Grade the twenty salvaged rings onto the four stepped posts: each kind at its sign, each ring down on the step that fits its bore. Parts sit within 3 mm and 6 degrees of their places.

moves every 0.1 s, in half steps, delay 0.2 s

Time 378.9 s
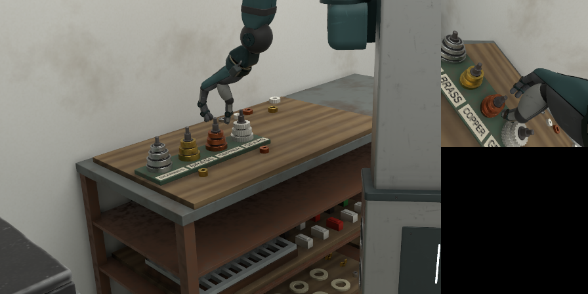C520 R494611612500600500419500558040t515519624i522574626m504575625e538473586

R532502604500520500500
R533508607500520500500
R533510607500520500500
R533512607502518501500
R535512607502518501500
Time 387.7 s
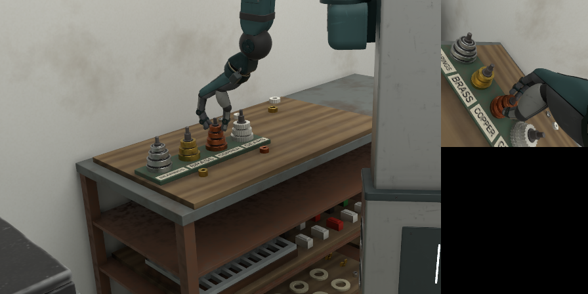C520 R492616603500600500415500552033t515523625i522571626m503571625e534476582

R511458523500506500500m500503500
R519456543500510500500
R530466567500516500500
R536480585500520500500
R541494595500522500500
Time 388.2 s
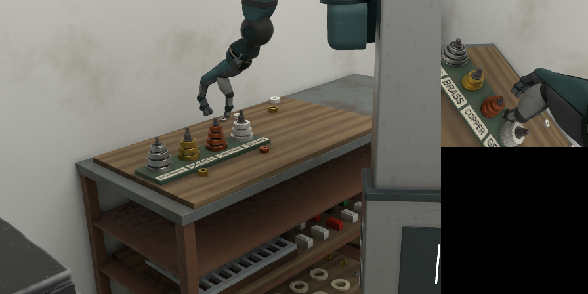C520 R495606610500600500418500557044t515518625i521576626m504576625e540468585

R544506598500522500500
R546514600501520498500
R546516600503520499500
R546518600502520501500
R546518600502520501500
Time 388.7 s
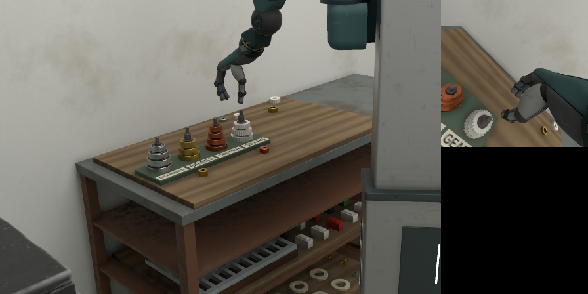C520 R505607635500600500431500572044t515518625i521577626m504576625e549472597

R546518599500518500500
R546518599500518500500
R546518599502518501500
R546520599502516501500
R544520598500516500500
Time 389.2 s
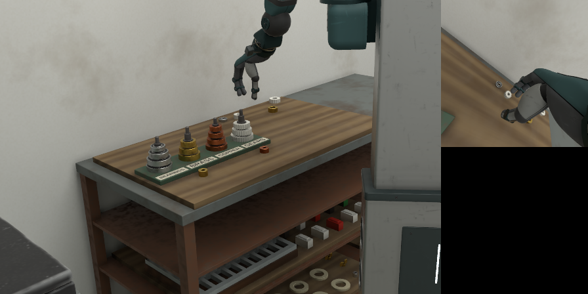C520 R516612662500600499445501583044t515518625i521577626m504576625e558481609

R544518598500516500500
R544518598502514501500
R545518596502512501500
R547518597502512501500
R545518592502512501500
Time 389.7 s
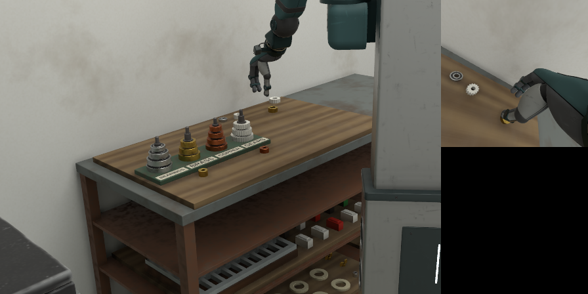C520 R528617688500600499458501591044t515518625i521577626m504576625e567495617

R539516583502510501500
R527516562502508501500
R517516537
R509514516
R504506506
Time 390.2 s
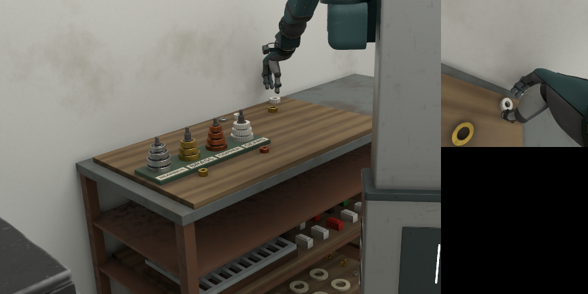C520 R537622709500600499466501594044t515518625i521577626m504576625e573513620

hold
hold
hold
R501514498t500498500i500501500m500502500
R501526498
R501532498m500501500
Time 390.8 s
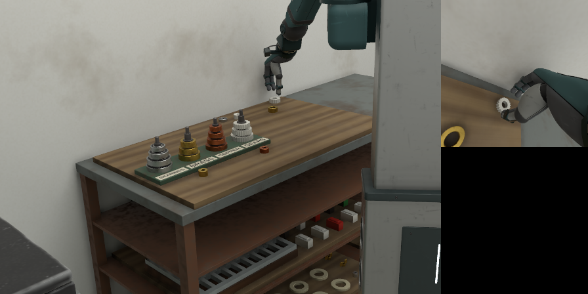C520 R538624710500600500466500594044t515518625i521577626m504576625e574515620

R501526498
R501518498
R500510500
hold
R500502500
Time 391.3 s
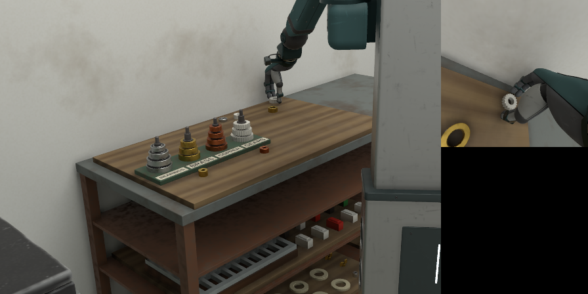C520 R538630710500600500466500594047t515516625i521577626m504578625e574522619

Rt501507500i500493500m500494500
Rt501503500i500498500m500499500
Rt501508499i500495499m500498500
Ri500493500m500495500
Rt500505500i500494500m500495500
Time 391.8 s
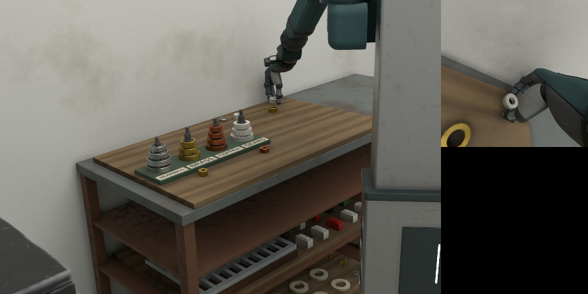C520 R538631710500600500466500594040t515520625i521574626m504575625e574522619

Rt499503500i500495500m500495500
Rt500499500i500498500
Rt500504499i500495499
Rt501510498i500492498m500498499
Rt501514497i500491498m500497499
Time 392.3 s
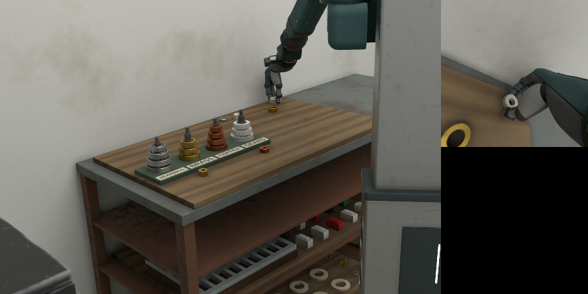C520 R538631710500600500466500594032t515522625i521569626m504570625e574522619

R500498500i500491498
R500488500t501513497i499490498m500496499
R499474496t501511498i499491498m500497499
R495458479500498500500t501509498i499492498
R485446457500496500500
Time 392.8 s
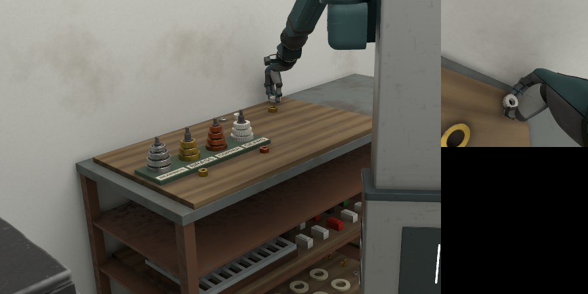C520 R538628710500600500466500594029t515524624i521568626m504569625e574519620

R477448431498492499500
R471456412498490499500t502511498i500491498
R468464402498488499500t502513497
R465468399498488499500t502514497i500490497m500497499
R466470397498488499500
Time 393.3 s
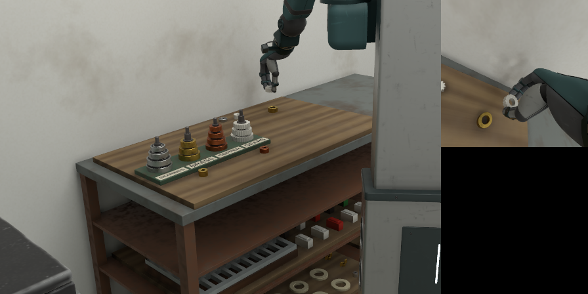C520 R532616691500600501459499591029t515524624i521568626m504568625e568493617

R464470397498486499500
R463470398498486499500
R463470398498484499500
R463472398498484499500
R463472398498484499500
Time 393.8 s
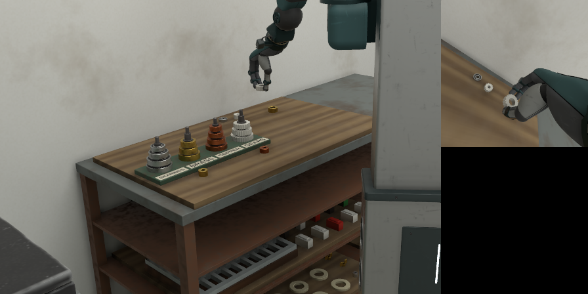C520 R523607664500600501448500585028t515524624i522567625m504568625e561475608

R462470396498482499500
R462470396500482500500
R464470397500482500500
R465472399498480499500
R466476408498482499500
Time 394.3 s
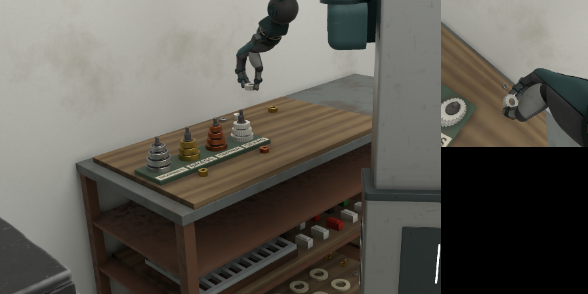C520 R514599637500600501435499576028t515524624i522567625m504568625e554463596

R470486422498484499500
R478506446498488499500
R488530468t502511498i499492498m501498500
R493554485499498502500t502509498i499493498
R496564494
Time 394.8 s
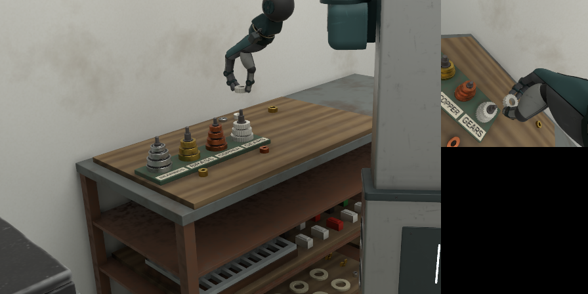C520 R509599619500600500426500567029t516524624i522568625m504568625e549461588

R498554499t501510498i499492498
R500534500m500499499
R501516498
hold
hold
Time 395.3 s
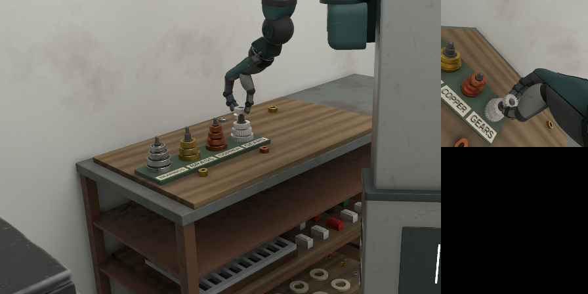C520 R508610619500600500425500567029t516524624i521568625m504569625e544471592

hold
R502500501
R500502500
R501506498
R501510498
R500510500
R499510502
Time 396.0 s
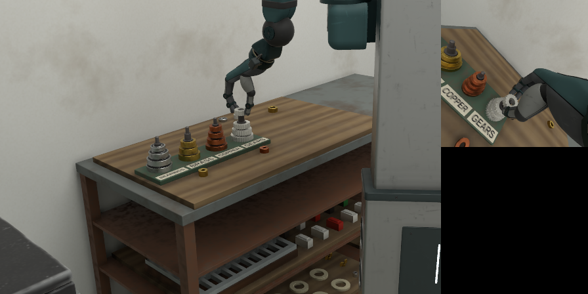C520 R508611618500600500425500567029t516524624i521568625m504569625e544472592

R500510500
R503512499
R502512501
R500510500t499510498i500493499
R500508500
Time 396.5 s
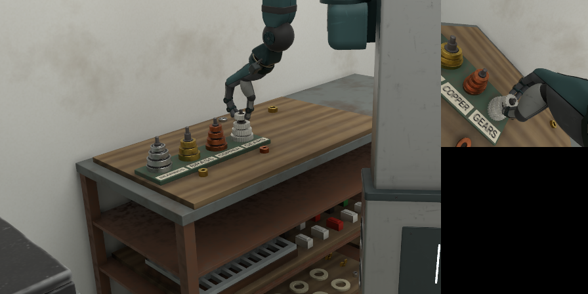C520 R508615618500600500425500567029t516524624i521568625m504569625e543475593

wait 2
Rt501507499i499494499m500498500
Rt500502500i500498500m500499500
Rt500499500i500501500m500501500
Rt500497500i500503500m500504500
Ri500503500
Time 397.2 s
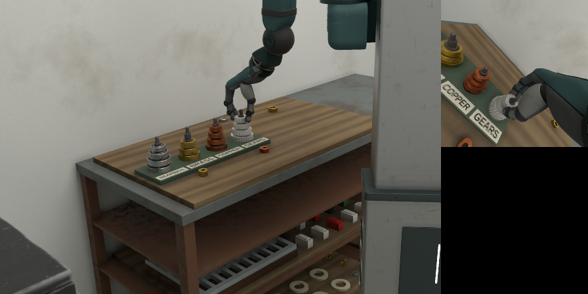C520 R508616618500600500425500567031t515523624i521569626m504569625e542476593

hold
Ri500503500m500500499
Rm500499500
R500498500t500496500i500505499m500504500
R500488500
R503478503t500499500i500499499m500501500
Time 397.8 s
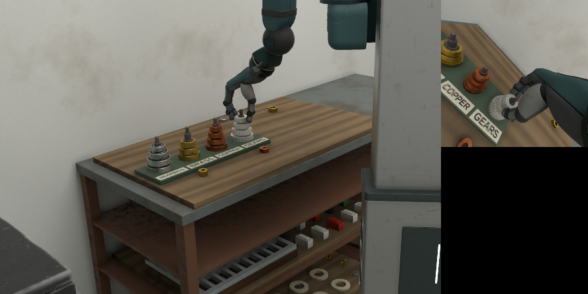C520 R508616619500600500425500567037t515521624i521573626m504572625e542476593

R509472518500504500500t500502500
R515470537500508500500
R523484561500514500500
R533502583500518500500
R538516593498520499500
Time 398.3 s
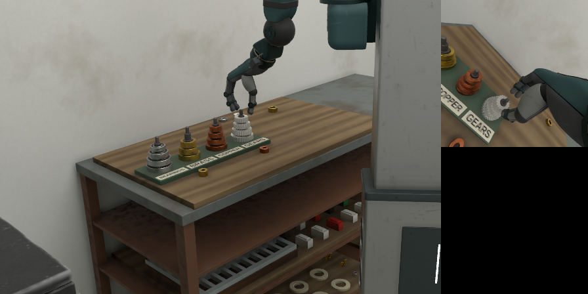C520 R510610624500600500428499570039t515520624i521573625m504574625e547471595

R539520596500520500500
R541522597500518500500
R542522599501518498500
R542524599502516501500
R541524597502516501500
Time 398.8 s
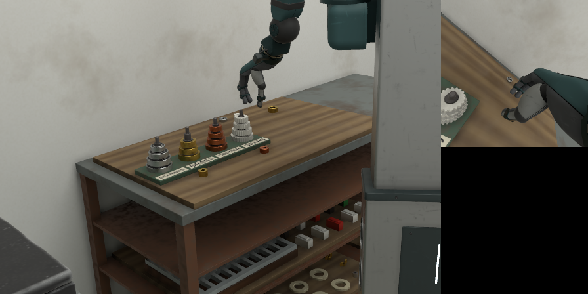C520 R519615649500600499442501582038t515520624i521573625m504574625e556479607

R541522597500516500500
R541522595500516500500
R538520587502512501500
R531518574502510501500
R522512552502508501500
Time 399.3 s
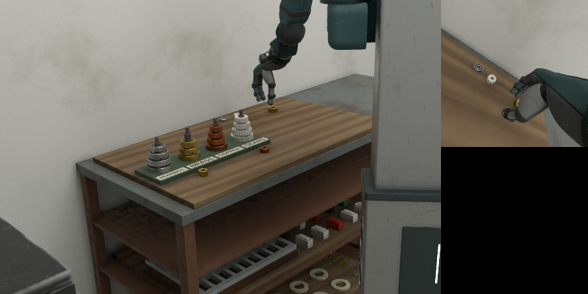C520 R530621675500600499455501589038t515520624i521573625m504574625e565491616

R515506531
R507502515
R504500506
hold
hold
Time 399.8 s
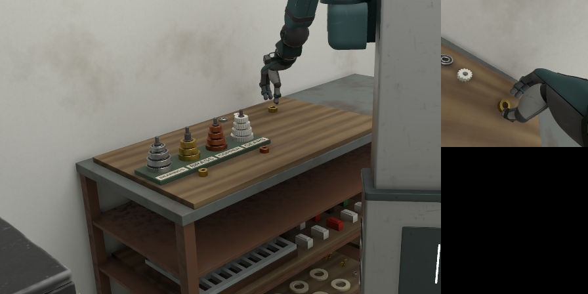C520 R533623685500600500459500591038t515520624i521573625m504574625e568496618

R501514498
R501528498
R500532500
R499526502
R501518498
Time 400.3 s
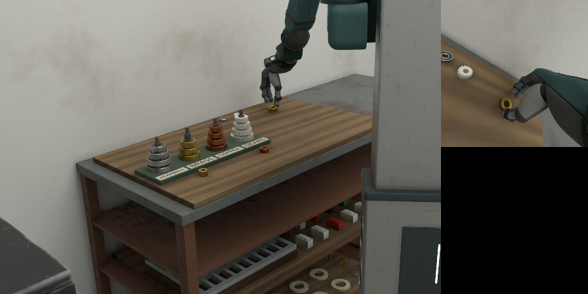C520 R534627685500600500459500591038t515520624i521573625m504574625e568500618

R501510498
R500504500
hold
hold
Rt500506500i500495500m500495500
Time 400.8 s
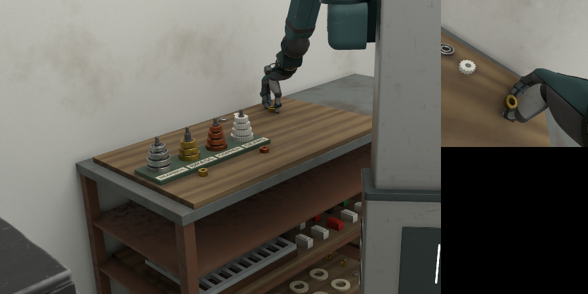C520 R534631685500600500459500591038t515520624i521573625m504574625e567503618

Rt500501500i500500501m500500501
Rt500505499i500498500m500499500
Rt500504500i500496500m500496500
hold
Ri500496500
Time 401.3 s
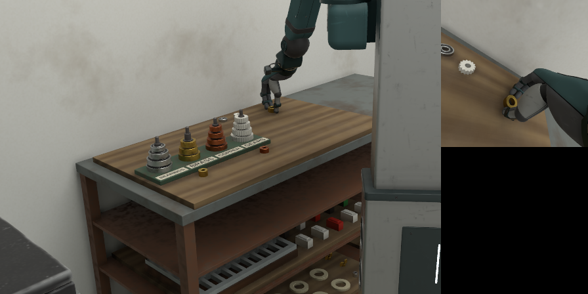C520 R534631685500600500459500591031t515525624i521570625m504571625e567503618

Rt500499500m500495500
Rt500501500i500499500m499500500
Rt500506498i500496499m500499499
Rt501512497i500494498m500499499
R500498500t501514497i499492498m500497499
R500486500t501512497
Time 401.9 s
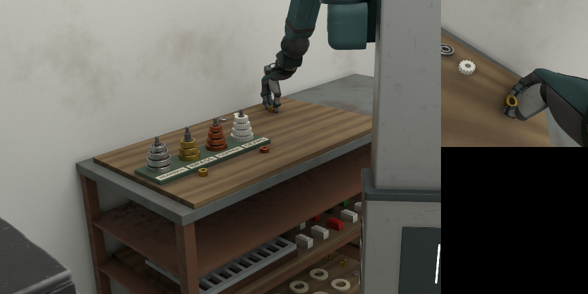C520 R534631685500600500459500591024t515528624i521567625m504567625e567503618

R498472495m500496499
R487458476500496500500i500491498
R475448457500492500500
R459452435500488500500
R448460418498484499500
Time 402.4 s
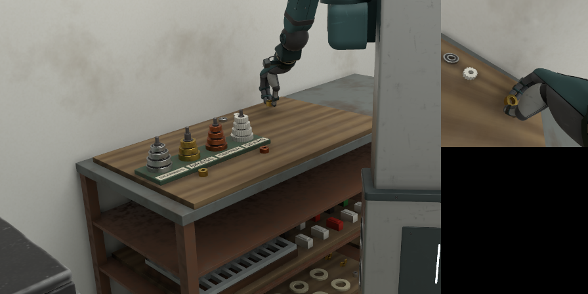C520 R531622680500600501457500590023t515529624i521567625m504566625e566493616

R443468408498482499500
R442472406498482499500
R442474406500482500500
R440474405500480500500
R438474403498480499500
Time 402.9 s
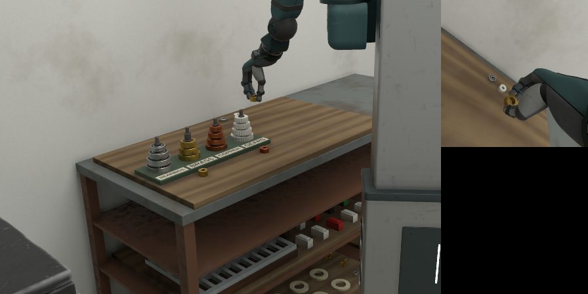C520 R517613657500600501443499582023t515528624i521567625m504566625e556480607

R438472404498480499500
R440472405500478500500
R440474405500478500500
R438474403498478499500
R438474403498478499500
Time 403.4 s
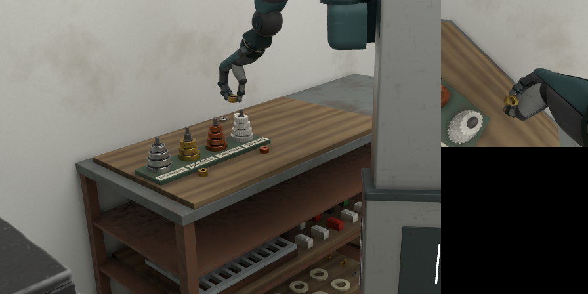C520 R501606632500600501427500569023t515528624i521567625m504566625e546471594

R440472403500476500500
R440472403500476500500
R438472403499478502500
R440474403497478501500
R446478412498478499500
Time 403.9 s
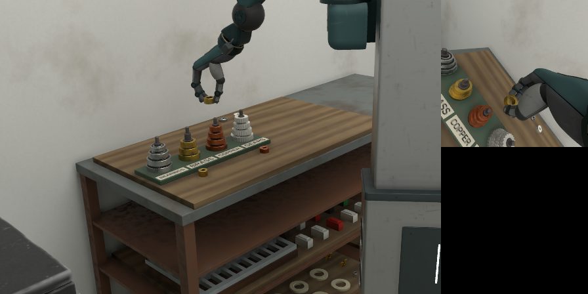C520 R486599606500600501414500551023t515528624i521567625m504566625e539464578

R451484422500480500500
R465504443500488500500
R480528466498494499500
R491552484
R498564495
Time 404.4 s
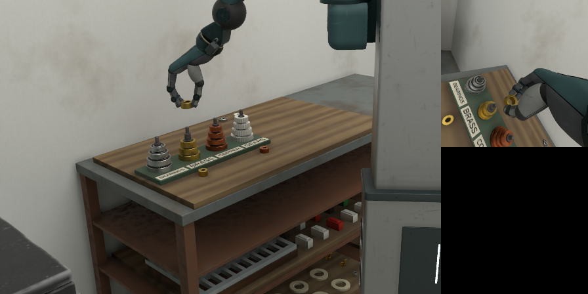C520 R475598589500600500408500539023t515528624i521567625m504566625e534464569

R499554497
R501536498
R501516498
hold
R500500500
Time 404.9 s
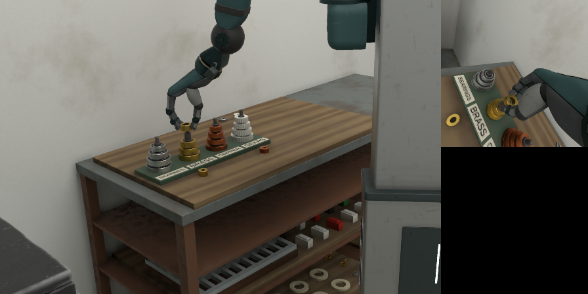C520 R475610589501600500408501538023t515528624i521567625m504566625e529474570

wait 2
R503500499
R505504498
R503508499
R500510500
R500510500
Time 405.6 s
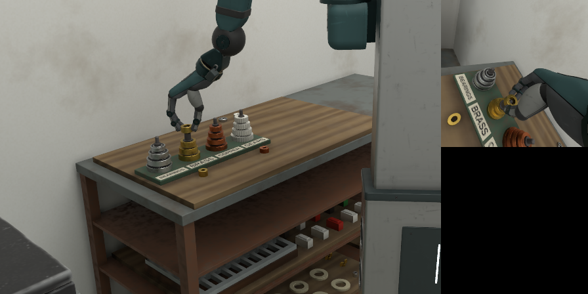C520 R475611588500600500408501538023t515528624i521567625m504566625e529475570

R503510499
R503510499
R500510500
R500510500502500501500
R500510500
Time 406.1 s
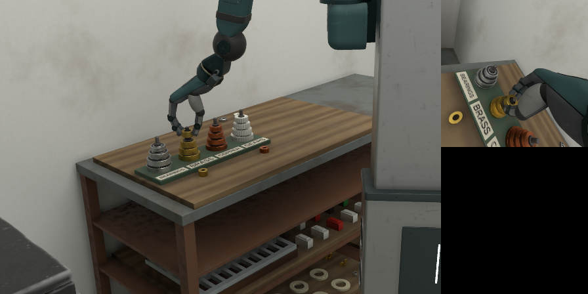C520 R475614588500600500408500538023t515528624i521567625m504566625e528478571

R500506500500500500500t502511498
R500502500
hold
hold
Rt501509498i499494498m500498499
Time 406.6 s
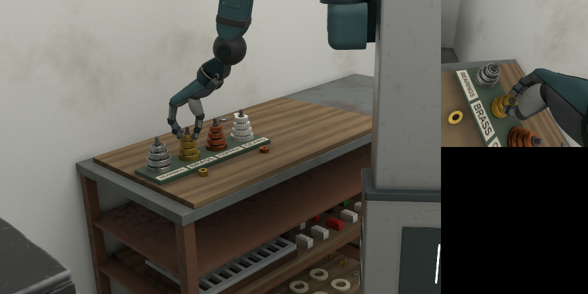C520 R475616588500600500408500538024t515527625i521567625m504566625e527479571

Rt500503500i500498500m500499500
Rt500499500i500501500m500501500
Rt500497500i500503500m500503500
Rm500503500
Ri500502500
R500498500t500494500i500505500m500504500
R502488501i500504500m500504500
R502476501t500500499i500498500m500499500
R501458498t500503500
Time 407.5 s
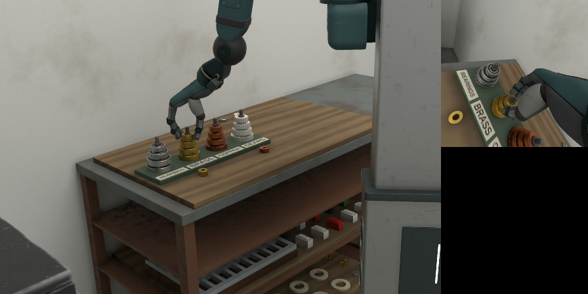C520 R475615588500600500408500538036t515521625i521573625m504572625e528478571

R502446494
R508452484500496500500i500499500
R515470469500494500500
R522494448500492500500
R530518432500488500500
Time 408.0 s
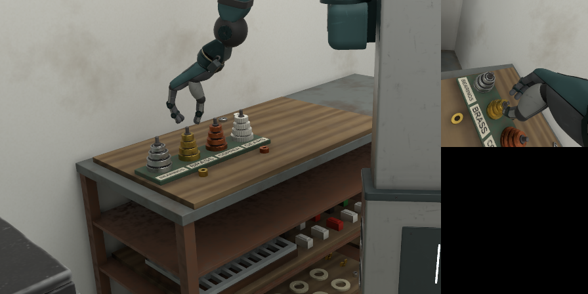C520 R477604585500600500407500536030t515524625i521569625m504569625e531468568

R531540428500486500500
R529558434500488500500
R521566452498492499500
R512566470498494499500
R506552483
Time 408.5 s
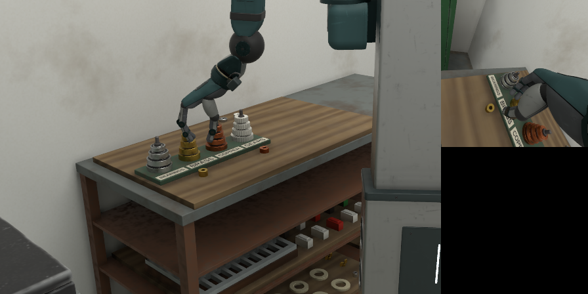C520 R484615569500600500404500526030t515524625i521569625m504569625e525475561

R501532492
R501514498
R500504500
hold
hold
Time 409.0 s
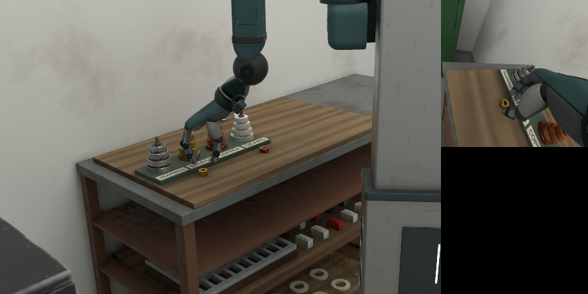C520 R485623567500600500403500525030t515524625i521569625m504569625e523483561

R500510500
R501522498
R503522499
R500516500
R502510501
R504506499
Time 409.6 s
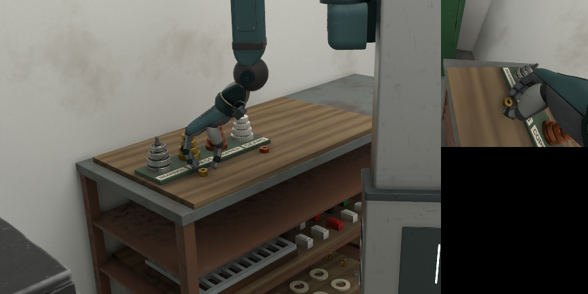C520 R485627566500600500403500525030t515524625i521569625m504569625e521487561

R510504497
R514504496
R516502497
R513500498
hold
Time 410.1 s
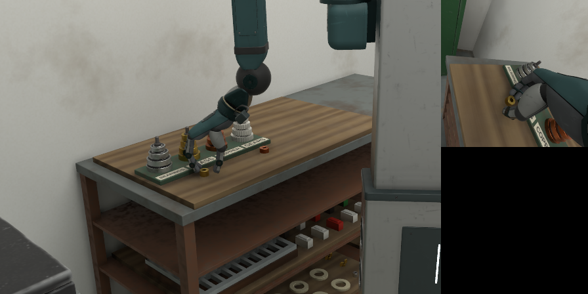C520 R487629566500600500403500525030t515524625i521569625m504569625e521488561

R503500499
R500504500
R497508501
R497508501
R498506499
